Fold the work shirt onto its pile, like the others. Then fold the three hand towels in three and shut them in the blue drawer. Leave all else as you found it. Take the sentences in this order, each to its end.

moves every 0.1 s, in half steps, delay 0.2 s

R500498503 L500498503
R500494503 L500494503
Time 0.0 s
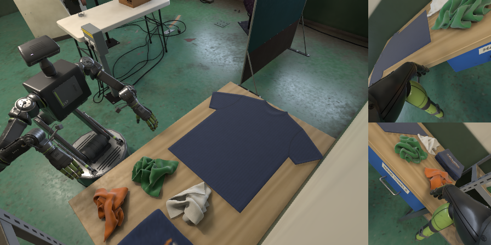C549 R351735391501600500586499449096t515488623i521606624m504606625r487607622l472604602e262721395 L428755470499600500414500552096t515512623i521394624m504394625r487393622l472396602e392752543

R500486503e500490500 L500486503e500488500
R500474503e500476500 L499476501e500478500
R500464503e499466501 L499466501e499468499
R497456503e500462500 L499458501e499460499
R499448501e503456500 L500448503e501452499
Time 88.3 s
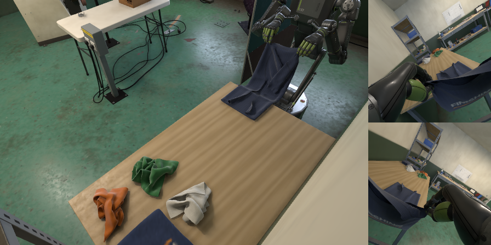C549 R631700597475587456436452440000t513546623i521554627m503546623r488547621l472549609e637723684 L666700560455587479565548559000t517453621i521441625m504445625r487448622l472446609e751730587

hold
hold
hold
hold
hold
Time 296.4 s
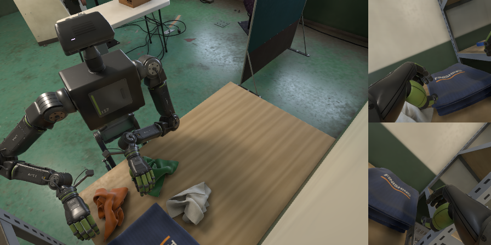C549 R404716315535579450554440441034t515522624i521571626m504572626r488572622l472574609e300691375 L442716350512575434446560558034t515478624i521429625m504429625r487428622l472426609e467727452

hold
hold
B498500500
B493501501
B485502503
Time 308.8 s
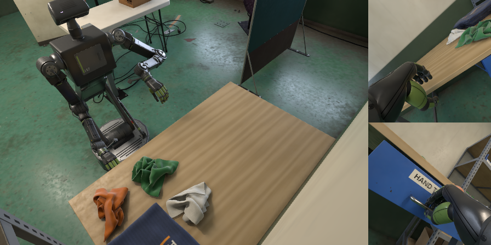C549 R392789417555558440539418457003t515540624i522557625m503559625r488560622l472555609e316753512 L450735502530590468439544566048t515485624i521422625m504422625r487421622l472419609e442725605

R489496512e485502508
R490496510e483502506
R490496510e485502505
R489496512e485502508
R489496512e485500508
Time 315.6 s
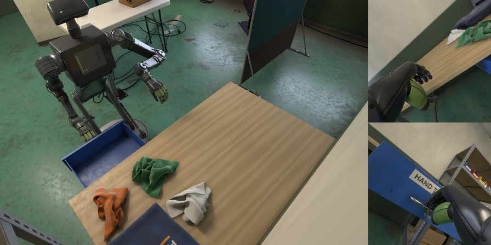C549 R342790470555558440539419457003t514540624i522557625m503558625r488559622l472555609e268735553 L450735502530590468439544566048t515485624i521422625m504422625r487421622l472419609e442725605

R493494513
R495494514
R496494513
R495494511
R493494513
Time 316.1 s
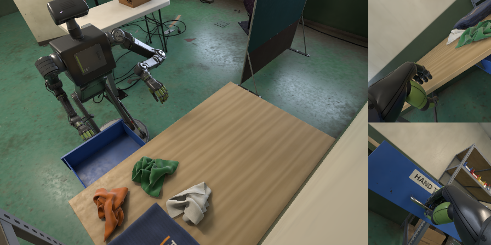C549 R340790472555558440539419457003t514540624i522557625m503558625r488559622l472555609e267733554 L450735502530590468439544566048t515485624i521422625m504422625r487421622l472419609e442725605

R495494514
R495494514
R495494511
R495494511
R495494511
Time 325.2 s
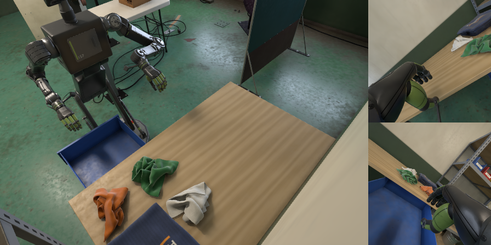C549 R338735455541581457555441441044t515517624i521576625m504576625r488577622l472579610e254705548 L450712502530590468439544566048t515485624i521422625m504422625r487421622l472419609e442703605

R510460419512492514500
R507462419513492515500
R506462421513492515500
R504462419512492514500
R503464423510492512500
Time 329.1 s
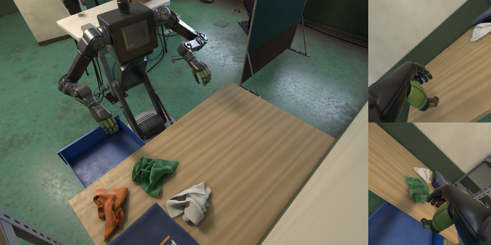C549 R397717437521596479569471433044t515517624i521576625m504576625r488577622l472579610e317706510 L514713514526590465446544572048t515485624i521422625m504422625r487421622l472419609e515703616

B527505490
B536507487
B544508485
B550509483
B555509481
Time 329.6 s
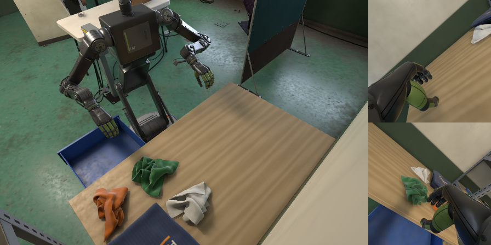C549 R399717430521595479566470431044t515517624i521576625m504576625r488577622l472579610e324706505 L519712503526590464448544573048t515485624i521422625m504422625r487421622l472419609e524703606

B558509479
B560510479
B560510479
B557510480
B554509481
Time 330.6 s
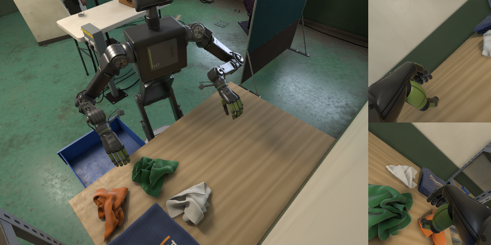C549 R419717389517596476556471423044t515517624i521576625m504576625r488577622l472579610e354706475 L548713445520590461458544580048t515485624i521422625m504422625r487421622l472419609e567703547

B509502497
hold
hold
hold
hold
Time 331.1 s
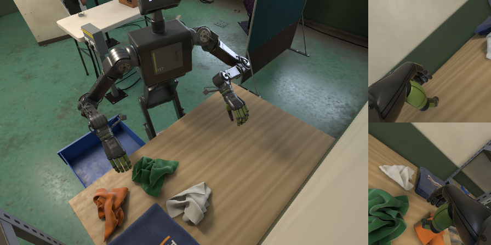C549 R422717383517596476555470422044t515517624i521576625m504576625r488577622l472579610e358706471 L551713436519590461460544581048t515485624i521422625m504422625r487421622l472419609e573703538

hold
hold
hold
hold
hold
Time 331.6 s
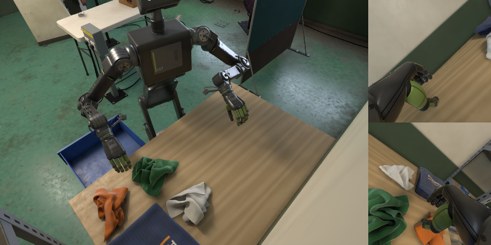C549 R422717383517596476555471422044t515517624i521576625m504576625r488577622l472579610e359706470 L551713436519590461460544581048t515485624i521422625m504422625r487421622l472419609e573703538

Le515480496
Le533458492
Le539446490
Le535444489
L501498503e530444488
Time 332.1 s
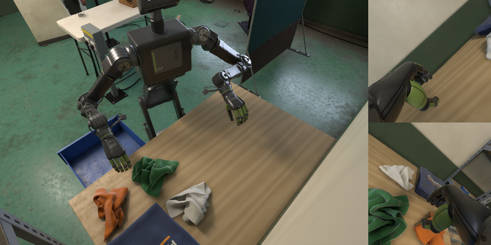C549 R422717383517596476555470422044t515517624i521576625m504576625r488577622l472579610e359706470 L551712436520590461460544581048t515485624i521422625m504422625r487421622l472419609e576699537

Le527448487
Le525450486
Le521452486
Le519450485
Le517450484
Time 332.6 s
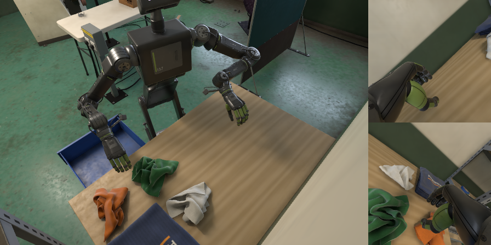C549 R422717383517596476555470422044t515517624i521576625m504576625r488577622l472579610e359706470 L551713436520590461460544581048t515485624i521422625m504422625r487421622l472419609e584685533

Le513452482
Le511454483
Le509454482
Le507454481
Rt500503500i500497500m500498500r500498500l500499500 L498500504501500503500t500497500i500502500m500502500r500503500l500503500e505454480
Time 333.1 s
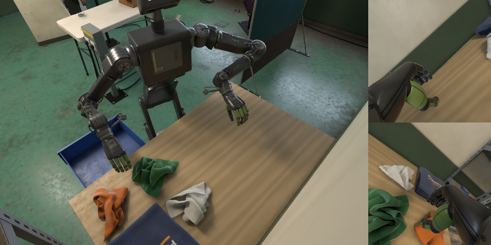C549 R422717383517596476555470422044t515517624i521576625m504576625r488577622l472579610e359706470 L551712436520590461461544581048t515485624i521422625m504422625r487421622l472419609e588672529

R503498499t501505500m500499500r500496500l500496500 L487500498501498503500t500495500m500501500e498472468
R504498496503498499500t500501500i500499500r500499500l501500500 L473500491500494504500t500499500i500501500r500502500e490494453
R509498491505494498500t500506500i500496500m500498500r500498500l501498500 L454502481501492507500t500495500i500503500m500501500r500501500
R513500487507492499500t500500501i500499500m500499500l500500499 L438504476502490510500t500500501i500501500
R517504484507494499500t500506500i500496500m500498500l500498500 L427508472504486511500t500496500i500503500
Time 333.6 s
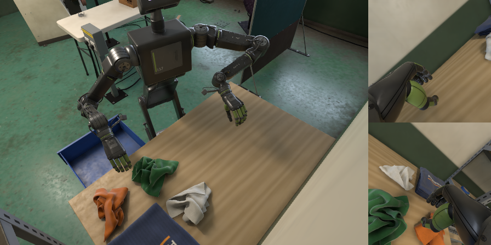C549 R422717383517596477555471422039t515520624i521574625m504575625r488574622l472576610e359706469 L548713436519590461458543580044t515482624i521423625m504423625r487423622l472422609e588663521

R519504485510494498500t500499500i500501500l500499500 L421512469503484513500t500502500i499500500m500501500e449532401
R521506486510492498500 L417516469503486513500i500499500e442534406
R523506485508490497500i500501500 L419518470501486512500i500499500e437538417
R525508486508492497500 L421520471501484512500e433536424
R525510486507492499500 L423520470502484514500
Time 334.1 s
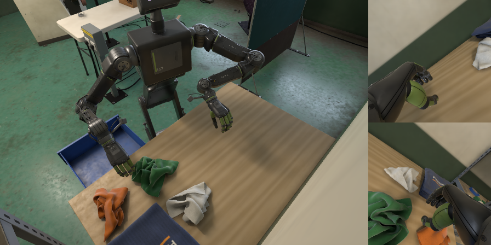C549 R427719378520597486560477424035t515523624i521572625m504573625r488573622l473575609e360703460 L529716427514593465444536575041t515481624i521425625m504424625r487424622l472422609e577671497

R525512486507492499500 L425524471502486514500
R528512485510492498500 L425524471501486512500
R528514485510492498500 L426526474503486513500e424532455
R528518485510490498500 L426528474502484514500e423528461
R530524486511490501500 L429532473502484514500e423530470
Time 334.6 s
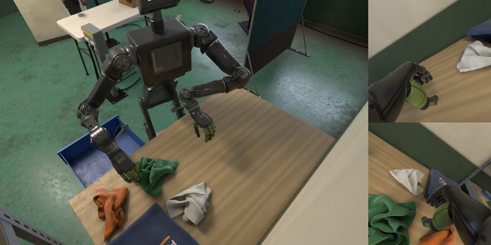C549 R434722374522598496566482427036t515522624i521572625m504573625r488573622l473575609e365703452 L507723419507595468431527566043t515482624i521424625m504425625r487424622l472422609e558682481

R531530487511490501500 L430536474504484515500e422530476
R534540486512490499500 L431542476504486515500e422530481
R536546487513490500500 L431546476504486515500e422528485
R535548489513490502500 L436546476502486514500e424526491
R532548489508490502500 L441544479502486514500e427520494
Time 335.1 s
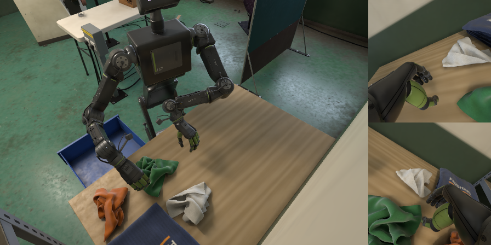C549 R442731369522597508573490432036t515522624i521572625m504573625r488573622l473575609e375704444 L487733412499596472419515556043t515482624i521424625m504425625r487424622l472422609e537690473

R527542491506492501500 L452538485501488512500
R521530495506494501500 L462528490500492509500
R514516498 L480516495500496504500
L494504499499498502500
L501498503
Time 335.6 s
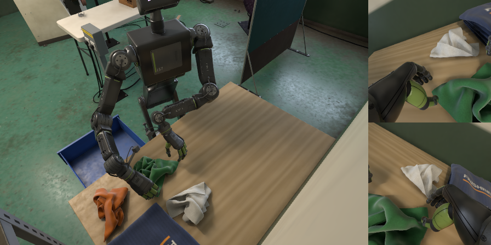C549 R449743366519596519578497438036t515522624i521572625m504573625r488573622l473575609e386706438 L472744406491596474411504546043t515482624i521424625m504425625r487424622l472422609e519695472

hold
hold
hold
hold
L504496504
hold
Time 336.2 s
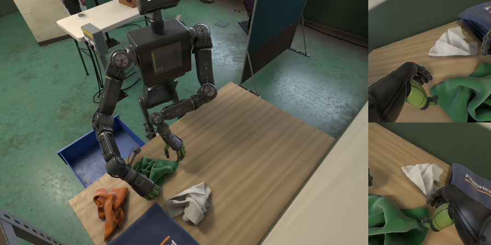C549 R450744366519596519578497438036t515522624i521572625m504573625r488573622l473575609e387706437 L471745406490596474411503546043t515482624i521424625m504425625r487424622l472422609e518695472

hold
hold
R500504504 L502504501
R500512504 L500512500
R503524504501500498500 L497520501
R503530504 L496526500501500503500
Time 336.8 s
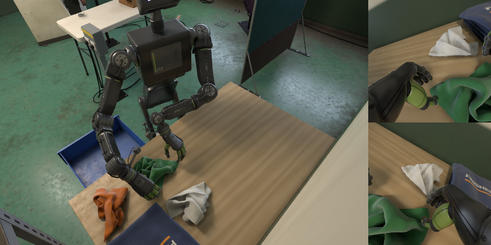C549 R450744366519596519578497438036t515522624i521572625m504573625r488573622l473575609e387706437 L471745406490596474411504546043t515482624i521424625m504425625r487424622l472422609e518696472

R502532505 L498530499
R502532505 L498528499
R502526505 L498522499
R502516505 L499516502
R501506503
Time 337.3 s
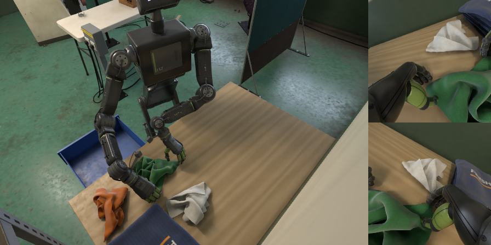C549 R450753367520596520578497438036t515522624i521572625m504573625r488573622l473575609e389708439 L471753405489596474411502545043t515482624i521424625m504425625r487424622l472422609e516698474

L501500503
hold
Rm499500501
hold
R501502503 L501500503
L501502503
R501502503502500501500
R499504502 L501504503t499499500
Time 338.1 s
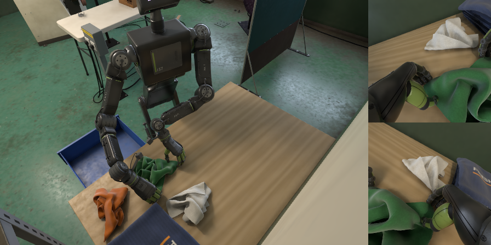C549 R451755367520596520578496438035t515522624i521572625m504571625r488573622l473575609e389709439 L470755405489596474411502545043t515482624i521424625m504425625r488424622l472422609e515699474

Rm500502500
R498504504
hold
R501504503m499502501
hold
Rm499502502 Lr500500499
R498504504
hold
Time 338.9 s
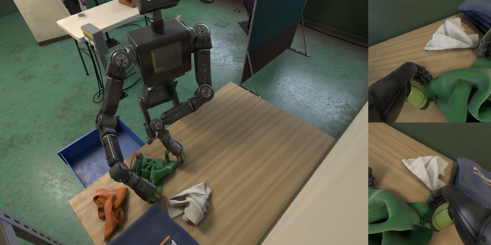C549 R451755367520596520578496438035t515522624i521572625m504571625r488573622l473575609e390709439 L470755405490596474411503546042t515482624i521424625m504425625r488424621l472422609e514699474

Rt500504500i500495500m500497501r500495500l500496500 Lt500495500i500505500m500505500r500504501l500506500
Rm500496501
Rt500504500i500495500m500496500r500495500l500496500 L502504501t500495500i500505500l501506500
Rt500504500i500494500m500495500r500495500l500495500 Lt500495500i500505500m500505500r500505500l501505500
Rt500504500m500495500r500495500l500495500 Li500505500r500505500l500505500
Rt500504500i500494500r500495500l500495500 L498504504t499496500i500505500m500505500l500505500
R500506504t500504500i500494500m500496501r500495500l500495500 L498502504t499495500i500505500m500505500r500505500l500505500
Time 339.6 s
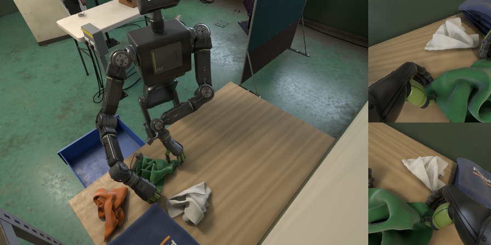C549 R451755367521596520578496438026t515526624i521566626m504568625r488567622l472570609e390709439 L471755405490596474411503545032t516477625i521431625m504430625r488426621l473429609e514699474

Rt500504500i500494500m500496501r500495500l500494500 Lt499495500i500505500m500505500r500505500l500505500
Rt500504500i500493500r500495500l500494500 Lt500495500i500506500m500505500r500505500l500505500
R497508505t499504500i500493499m500496500r500495500l500494500 L501504503t500495500i500506500m500505500r500505500l500505500
Rt499504500i500493499m500496500r500495500l500494500 Lt500494500i500506500m500505500r500505500l500505500
R497506505t500505500i500493499m500501501r500495500l500494500 Lt499494500i500506500m500505500l500505500
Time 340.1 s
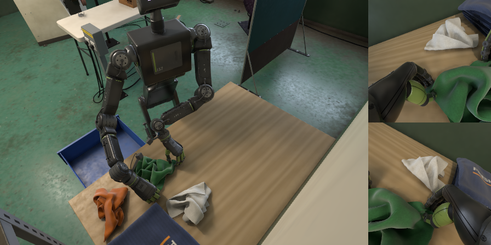C549 R451755367521596520578496438013t516532624i521558626m504561625r488559622l472561609e390709439 L470755405490596474411503546018t515471625i521438626m504438625r488432621l472437609e514699474

Rt500505500r500495500l500494500 Lt499494500i500506500m500505500r499505500l500505500
Rt500506500i500494499r500495500l500494500 Lt499493500i500507500m500505500l500505500
Rt500508499r500495500l501495500 Lt499493499i500507499m500506500r500505500l500505500
Rt500506499i499496499r500497500l501498500 Lt499494499i500508498m500506500r500505500l500505500
Rt501517494i498490496m500497499l501501499 Lt499496498i500505498m500507499r500505500l501504500
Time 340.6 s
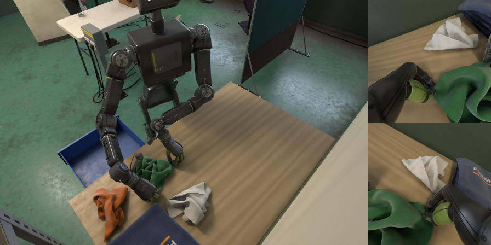C549 R451755367520596520578496438006t515534625i522552626m505560624r488552622l472552610e390709439 L470755405490596474411503546006t516465626i521446627m504444626r487438621l472445609e514699474

Rt503529488i497483493m500494498 L498504504m500508499r500505500
Rt505538481i497479490m500491497l500501500 Lt500491498i499504499m500503498r500508500
R499506506 Lt501478494i499509497m500505497r500510500
Rt506535482l500499500 L497504505t503466487i498515494m500507495
Lt504460481i497521490m501511494
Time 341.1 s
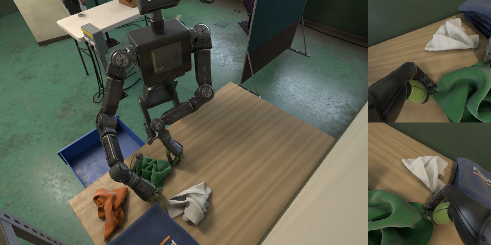C549 R451755367520596520578496438000t514538625i524550626m505556623r488549622l473551609e390709439 L471755405490596474411503545004t515468626i521450626m504448627r487446622l473451609e515699474

Rt507533483i496479490 Lm501511494
hold
Rr500499500
Lt504462481
L501506503
hold
L500504504i497523490
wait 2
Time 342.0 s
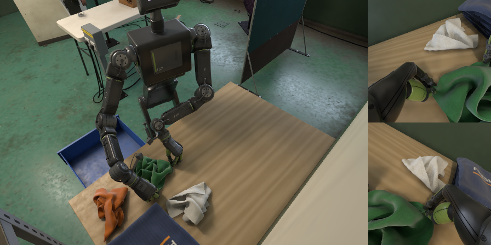C549 R451755367520596520578496438000t512540624i522551626m504556623r488548622l473550609e390709439 L470755405489596474411503546001t516463625i522447626m504447626r487454621l473451609e514699474

Lm500511494
hold
hold
Lt505461481
hold
